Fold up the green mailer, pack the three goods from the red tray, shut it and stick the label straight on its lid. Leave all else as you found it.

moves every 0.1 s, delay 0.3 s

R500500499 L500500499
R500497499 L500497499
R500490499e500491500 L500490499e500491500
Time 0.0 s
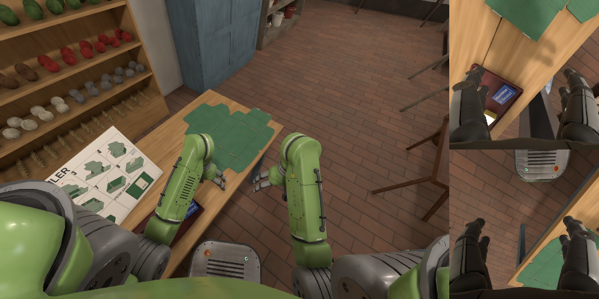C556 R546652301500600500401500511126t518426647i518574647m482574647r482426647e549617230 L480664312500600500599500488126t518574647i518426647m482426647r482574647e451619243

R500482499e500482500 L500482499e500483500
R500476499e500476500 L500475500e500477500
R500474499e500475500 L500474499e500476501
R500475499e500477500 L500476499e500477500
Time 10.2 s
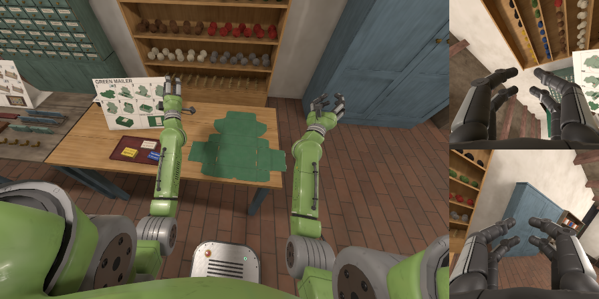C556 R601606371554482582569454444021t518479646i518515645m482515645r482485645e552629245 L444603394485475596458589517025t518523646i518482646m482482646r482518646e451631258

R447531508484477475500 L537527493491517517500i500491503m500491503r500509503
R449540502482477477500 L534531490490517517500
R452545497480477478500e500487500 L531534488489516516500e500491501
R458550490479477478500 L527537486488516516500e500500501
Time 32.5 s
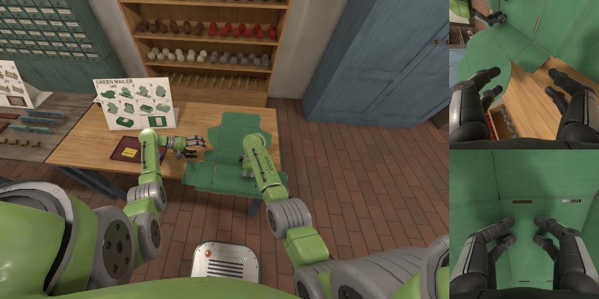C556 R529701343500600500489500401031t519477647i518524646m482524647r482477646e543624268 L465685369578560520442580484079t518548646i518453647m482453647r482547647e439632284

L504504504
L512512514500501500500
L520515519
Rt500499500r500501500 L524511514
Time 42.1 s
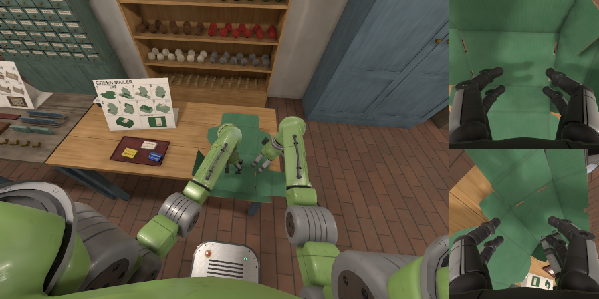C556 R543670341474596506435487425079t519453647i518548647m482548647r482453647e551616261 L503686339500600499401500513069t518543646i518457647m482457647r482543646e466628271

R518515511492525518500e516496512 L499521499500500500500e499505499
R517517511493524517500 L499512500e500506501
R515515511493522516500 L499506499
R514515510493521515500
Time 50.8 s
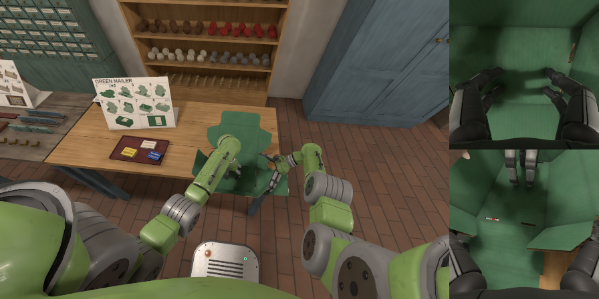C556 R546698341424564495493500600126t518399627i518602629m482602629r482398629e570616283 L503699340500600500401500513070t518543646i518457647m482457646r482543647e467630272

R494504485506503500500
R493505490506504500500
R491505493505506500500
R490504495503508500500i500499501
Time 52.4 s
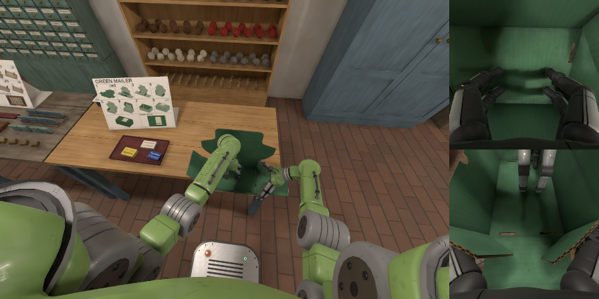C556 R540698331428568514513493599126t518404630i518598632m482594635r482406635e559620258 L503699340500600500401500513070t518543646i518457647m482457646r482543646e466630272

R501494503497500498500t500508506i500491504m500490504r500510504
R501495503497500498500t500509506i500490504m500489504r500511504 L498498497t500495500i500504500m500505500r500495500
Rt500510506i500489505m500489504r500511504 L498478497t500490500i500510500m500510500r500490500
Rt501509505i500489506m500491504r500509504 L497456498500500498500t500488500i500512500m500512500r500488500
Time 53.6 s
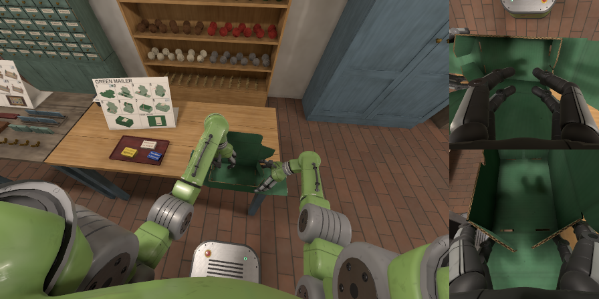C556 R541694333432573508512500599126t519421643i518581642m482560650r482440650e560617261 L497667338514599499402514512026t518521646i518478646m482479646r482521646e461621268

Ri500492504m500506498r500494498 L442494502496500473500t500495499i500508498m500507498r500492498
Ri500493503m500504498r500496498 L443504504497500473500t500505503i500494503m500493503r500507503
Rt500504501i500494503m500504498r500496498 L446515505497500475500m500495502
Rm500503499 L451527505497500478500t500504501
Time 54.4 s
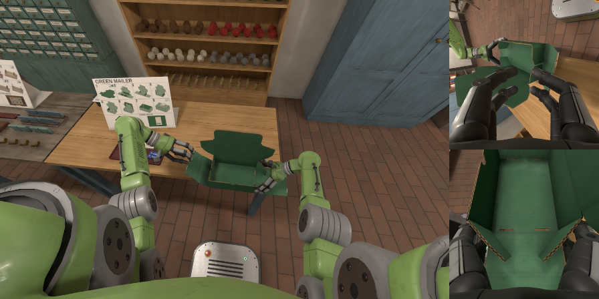C556 R541695333432573509513500599126t518420643i518583642m482575645r482425645e560617261 L457659339577563490437577507022t518519647i518482647m482481646r482519647e438614274

Ri500495502
Rm500501500r500499500
hold
hold
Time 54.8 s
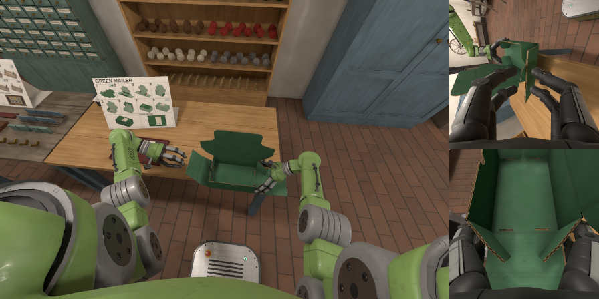C556 R542695332432573509513500599126t518419643i518583642m482576645r482423645e561617260 L449669340585552489448585506023t518520646i518481647m482481646r482519647e431617280

L493519503500501498500
L487537505500501496500
L491537504
L501528500
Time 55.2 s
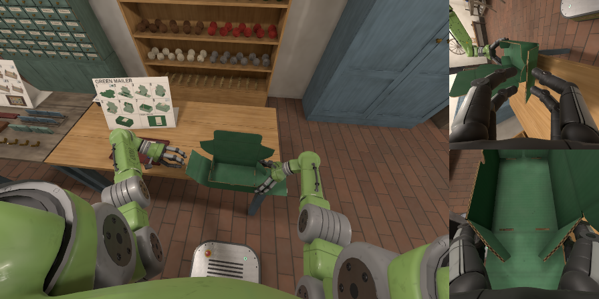C556 R541695332432573508512500599126t519419643i518582642m482577645r482422645e560617261 L448668340584553489447585506023t518520646i518481647m482481646r482519647e431617280

L513512497500500502500
L522496496501500504500
L527484495
L528479495
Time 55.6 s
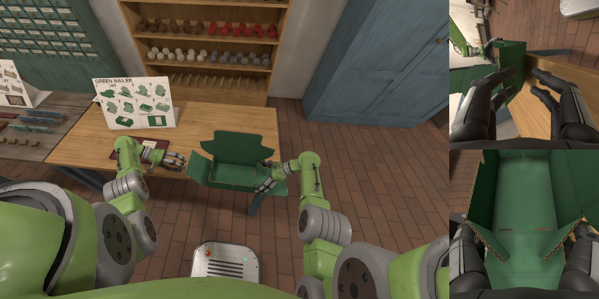C556 R542695332432573508512500599126t518419643i518582642m482577645r482422645e561617260 L446683341586549488451587506023t518520646i518481647m482481646r482519647e427623286

L528480495500500500500
L529484495
L530488495
L531491495500500498500
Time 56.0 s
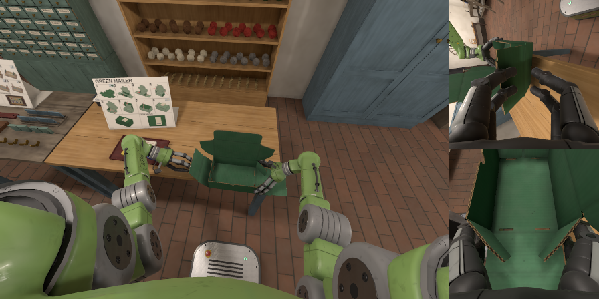C556 R541695332432573508512500599126t518419643i518582642m482577645r482422645e560617261 L454679340584553489448585507023t518520646i518481647m482481646r482519647e434624280

L530495495500500501500
L528500496501500505500
L525505496501500509500
L520508496502500511500i500499500
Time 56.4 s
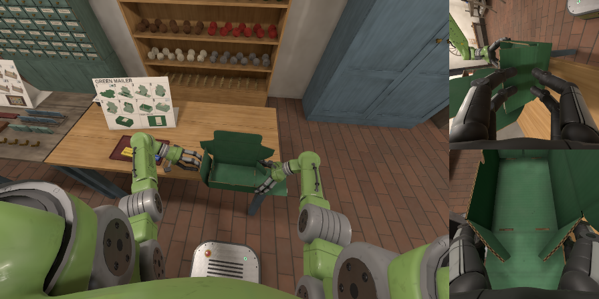C556 R541695332432573508512500599126t518419643i518582642m482577645r482422645e560617261 L469673338584552489448585507023t518520646i518481647m482481646r482519647e440625274

L514508497502500514500
L509508498502500517500
L505507498503500519500
L503507498503500520500
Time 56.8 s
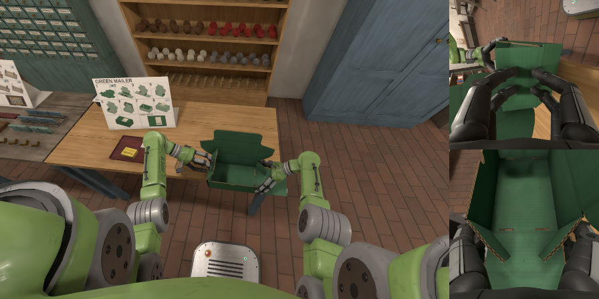C556 R541695332432573508512500599126t518419643i518582642m482577645r482422645e560617261 L479675337577563490438578508023t518520646i518481646m482481646r482519647e446627268

L502510499502500517500
L502513499502500514500
L502515498502500514500i500501500
L502516498502500515500i500502500
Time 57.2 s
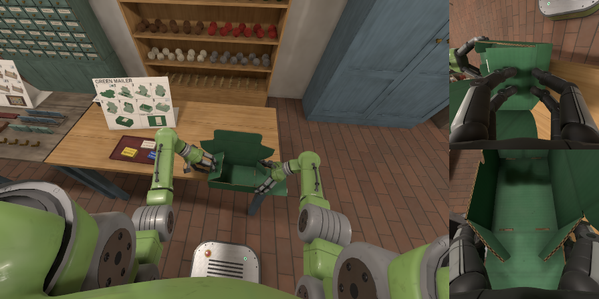C556 R541695332432573508512500599126t518419643i518582642m482577645r482422645e560617261 L481678337558581492419558511024t518520646i518479646m482480646r482519647e450627265

Re500499500 L502515498502500518500m500502500e508508498
L502518497502499520500i500504500
L503524497504499520500i500505501m500504501
Rt500501501 L502529496507498519500i500506502m500504502
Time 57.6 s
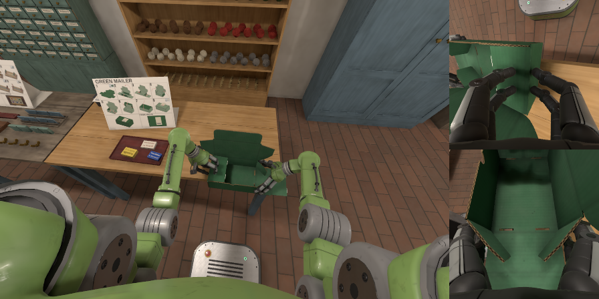C556 R541695333432573508512500599126t518419643i518583642m482577645r482422645e560617261 L482683338540592495409540513026t518520646i518477646m482478646r482519647e452629264

L499533496510498517500t500498500i500500503m500500502r500497499
R499502504499500500500 L499503505499500500500t500491497i500506501m500507499r500486495
L498503505496500497500t500491497i500503504m500504500r500488496
Ri500495503 Lm500503500r500492498
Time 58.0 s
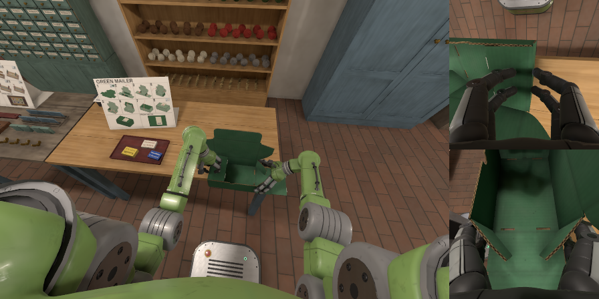C556 R541694334432573509513500599126t518421644i518584641m482577645r482422645e560616265 L483681340517598505402516514025t518521647i518480642m482481644r482521647e455630264

Lt500497500i500503501m500501500r500495499
R499499498 Lt500497499i500504500m500502499r500494498
Re500495501 L500505497t500496499i500505500m500503499r500493498e500496498
L499505498499501500500t500498499i500504500m500502499r500494498e500494500
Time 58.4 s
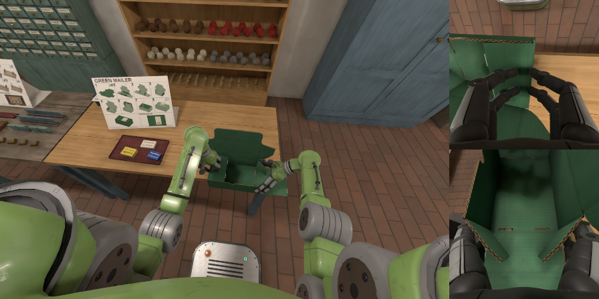C556 R541694333432573508513501599126t518418643i518582642m482577645r482422645e560615262 L483680339516599506402515514017t519515645i518482643m482486644r482514645e455629260

L496505497496501500500t500503501i500501501m500497501r500500499e500497503
L494504495495501501500t500507502i500497502m500492502r500506501
L494503494494501501500t500508503i500497503m500491503r500508502
L495506495t500506502i500496503m500493502r500510503
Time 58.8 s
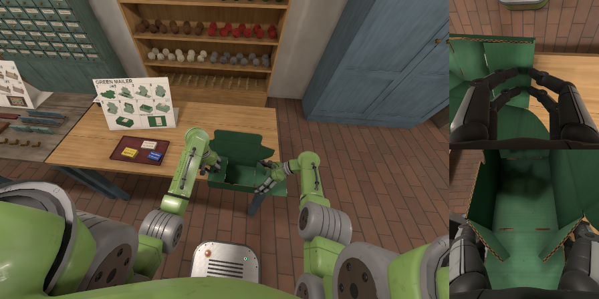C556 R541696333432573508513501599126t518419643i518583642m482577645r482422645e560616263 L483682339515599506402514514015t519513644i518482644m482488644r482514645e455629261

L498512496498501501500m500495502r500505501
L499518496t500501500m500495502r500501500
L500524496m500494503
L499529495500500504500i500496504m500493503
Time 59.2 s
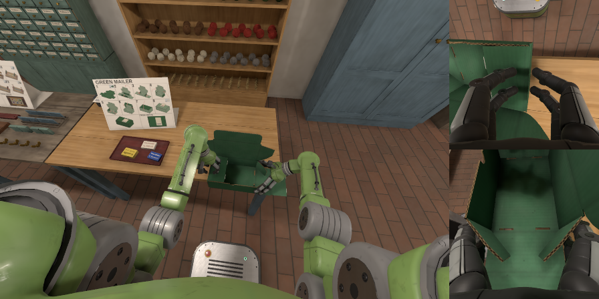C556 R541696333432573508513501599126t518419643i518582642m482577645r482422645e560616262 L481682338515599500402515514025t519521647i518480646m482482645r482520646e455628263

L499533495503500506500m500491505
L499502503499500500500i500493506m500489505r500501500
R499502504 L498502504498500499500i500492509m500486507
Rt500502501 Li500492506m500488504
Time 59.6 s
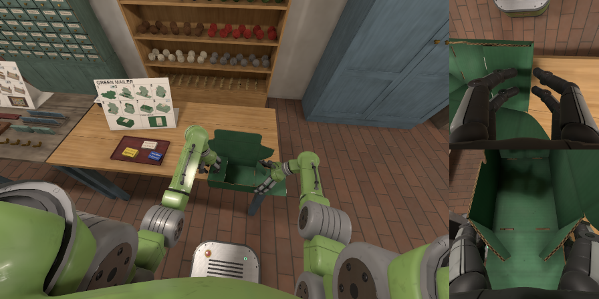C556 R541696334432573508513501599126t518420644i518584642m482577645r482422645e560616265 L482683340515599501402514515024t519522647i518481643m482484643r482522647e456629266

Lm500501500
R499499498500500500500 Li500495503m500505498
Li500496502m500507498r500499500
R499500499t500501501i500498501 L499507497
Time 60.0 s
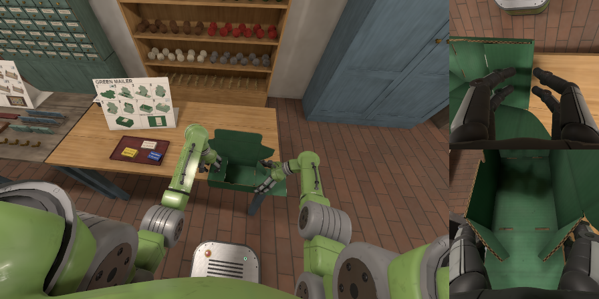C556 R541696333432573508513501599126t518418643i518582643m482577645r482422645e561616262 L483682339516599501402515515028t519522647i518478647m482472649r482522647e456628263

Rt500499499i500499500 L498506497m500502499
Rt500498498i500500499m500501499r500499499e499505498 L498505497i500496501e500501497
R499500498t500498498i500501499m500502498r500498498 L498504497i500497501
Rt500497498i500503498m500504498r500496498
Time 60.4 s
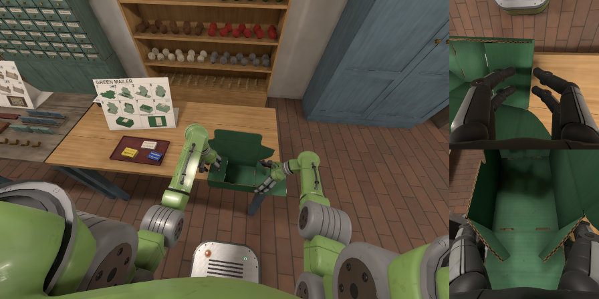C556 R541696333432573508513501599126t518419643i518583642m482577645r482422645e560616263 L483681340515599502402515515028t519522647i518478648m482477647r482522647e456628264

Rt500496497i500504497m500505497r500495497 L499503497i500499500
Rt500498498i500503498m500506496r500494496
Ri500500499
Rt500501500i500498501 Li500501500
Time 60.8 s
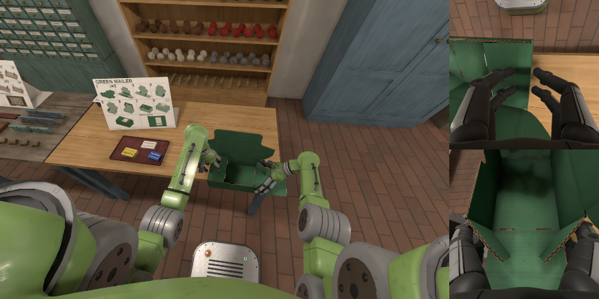C556 R541696332432573508513501599126t518417641i518584641m482578644r482421644e560617262 L482681339515599502402515515030t519522647i518476648m482479647r482522647e456628263

Rt500501501i500497502 L498503498499500496500
L497504497497501489500
Ri500497502 L496504497496501485500i500502500
L495504497495501484500i500502499
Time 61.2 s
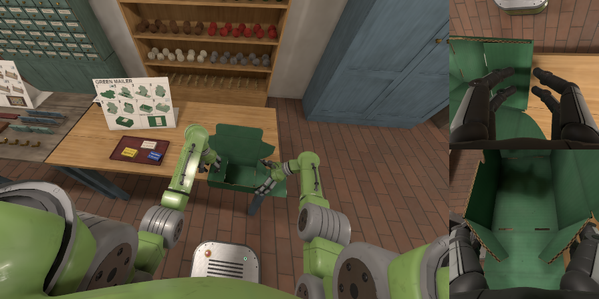C556 R541696332432573508513501599126t518414639i518587639m482585640r482415640e560617262 L482681339515599502402514515030t519522647i518476648m482479647r482522647e456628263

Rr500501500 L496504496495501484500
Ri500497502 L496503497496501484500i500502499
Rt501503502i500496502 L497502497497501488500
Lm500501500
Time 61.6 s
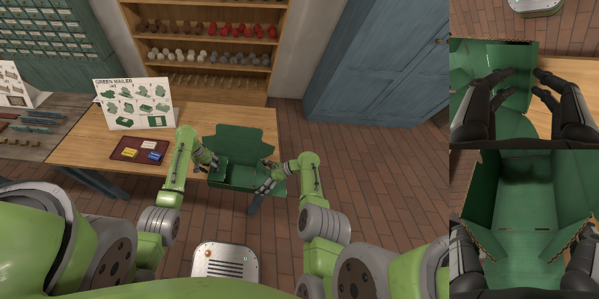C556 R541696332432573508513501599126t518413639i518586639m482585640r482414639e560617262 L482682338533594496407533515029t519522647i518477647m482478647r482521647e453628264

Rt501504502
hold
Rt500504502
Rt500504502 Lm500502500
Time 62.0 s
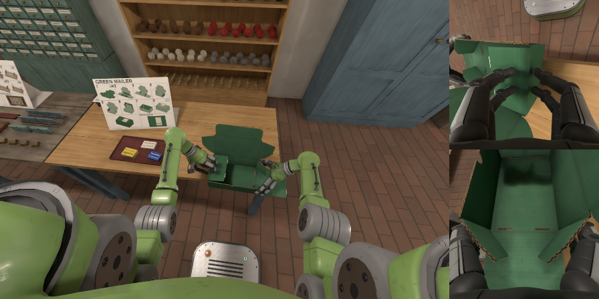C556 R541696332432573508513501599126t519413639i518585640m482585640r482416640e560617261 L481683337548587492414549514027t519522647i518478646m482478647r482521647e451628265

L500504500501500504500
Rt500504502 L500508501502500510500
L501511500502500514500
L503511500502500517500
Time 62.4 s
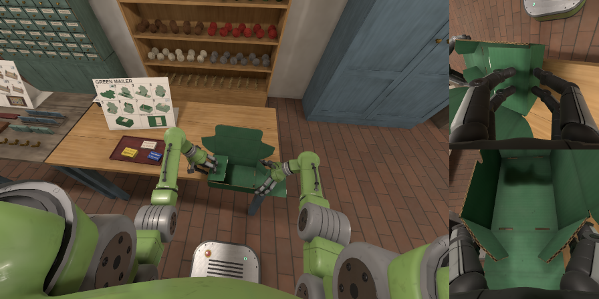C556 R541696332432573508513501599126t519414639i518585640m482585640r482416640e560617262 L481683338548587492414549514027t519522647i518478646m482478647r482521647e451628265

L503510499504500518500m500503500
L503509498505500518500
L502510497507499516500
Rt499503502 L501510497510499513500
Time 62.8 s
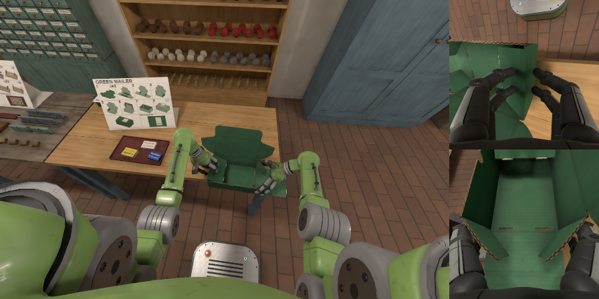C556 R541696333432573508513502599126t519415640i518585640m482585640r482416640e560617262 L481687338531595495406532515028t519522647i518478646m482478647r482521647e453629265

L500508497513499509500
Ri500498500 L501506497514499507500
Rt500501500i500499500 L500506496515499504500i500502501
L499506496516500500500t500498499i500502500m500504499r500498499
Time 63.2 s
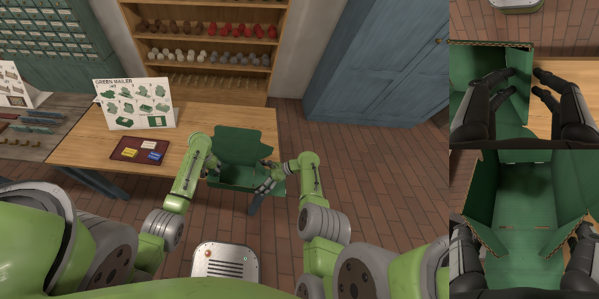C556 R541696332432573508513501599126t519416641i518584640m482585640r482416640e560617262 L482690338509599505402508516028t519522647i518478646m482479647r482522647e456631260

L498506496516500498500t500487495i500518494m500518493r500482494
L498505496517500498500t500477491i500532485m500531485r500469486
Rt501500500i500501500 L499503497512500498500t500473487i500537479m500534480r500463479
Rt501500500 Lt500476488i500533482m500530482r500465480
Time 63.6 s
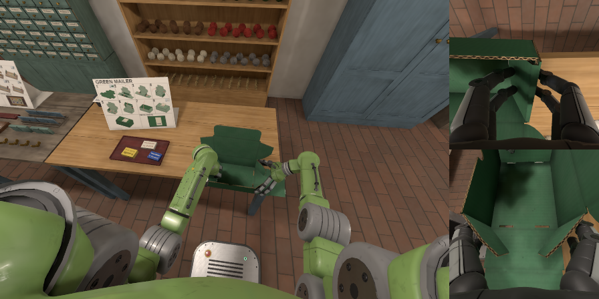C556 R541696333432573508513501599126t518417641i518584640m482585640r482416640e560617262 L482692338503597523401499516029t519522647i518477647m482480647r482522647e453635249

Rt501500500 L501502499502500499500i500529484m500528483
Rt501498499i500500499m500502499r500498499 L501500500t500483492i500521489m500524486r500471484
Rt500494495i500504496m500506496r500494496 Lr500471483
Rt500493495i500505496r500494496 L500500500
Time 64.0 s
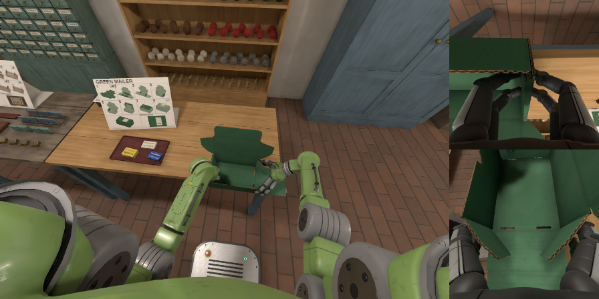C556 R541696333432573508513501599126t518415640i518586639m482585640r482416640e560617262 L481694337505591541401499515003t519511643i518492641m482493642r482512643e450637240

hold
Rt500499499i500502499
hold
Rt500501501
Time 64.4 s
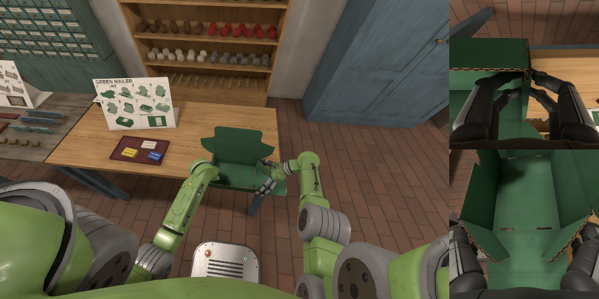C556 R541696333432573508513501599126t519410636i518589636m482589637r482411637e560617262 L481694337505591542401499515003t519511643i518491642m482492642r482511643e450637239

R505498499500501500500e501505497 Le500499500
R512496498501502501500i500499501m500499501e503508495 Le500498500
R519493496501502502500t500501501r500501501
R523491493501502502500t500502501i500499501m500498501
R522490491501502502500i500498501m500497501
